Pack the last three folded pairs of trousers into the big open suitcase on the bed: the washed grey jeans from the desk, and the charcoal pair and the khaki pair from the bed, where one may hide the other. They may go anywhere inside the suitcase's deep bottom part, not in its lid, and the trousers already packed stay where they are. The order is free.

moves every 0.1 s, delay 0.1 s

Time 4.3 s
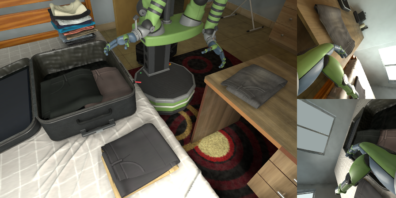C545 R462627464476506403409534525099t515484644i523598644m506598644e539544551 L602663503454512412418457538118t515527641i523390644m506390644e618556575

R520524478517491509500t500505498i500495500m500495500 L558478502499488500500e521477529
R520525477518491509500t500503500i500499500m500499500 L560479504500488500500e520479530
R520525477518491508500t500505504i500494500m500497500 L561480506500488500500e520481530
R521525477518491508500t500496500i500498500m500497500 L561482510500487500500
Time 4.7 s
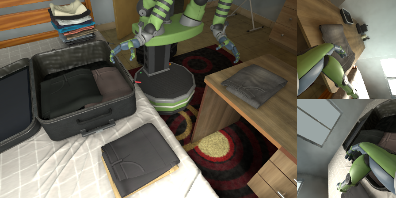C545 R469637455485525404404519520087t515489646i523590644m506591644e547551547 L624655503467511406413457526118t515527641i523390644m506390644e626549584

R521525477518491508500t500501497m500498500 L560484513500487500500
R521525477518491508500 L560487517500487500500
R521525476518491508500 L560489520500487500500
R521525475518491509500t500503499 L559491523500487500500e514491523
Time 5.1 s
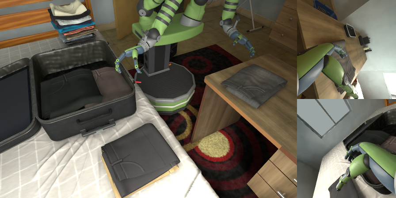C545 R478647447492545411401505512083t515490644i523588644m506588644e555560544 L647649508482512402410457511118t515527641i523390644m506390644e634545594

R522525474518491509500t500502501i500497500m500498500 L558493525500486500500
R524524473517491510500t500512503i499491499m500495499 L557494528500487499500
R526523472516491511500t500501500i500501500m500501500 L556495530500487499500
R528523470516490512500m500502500 L555496533500487500500
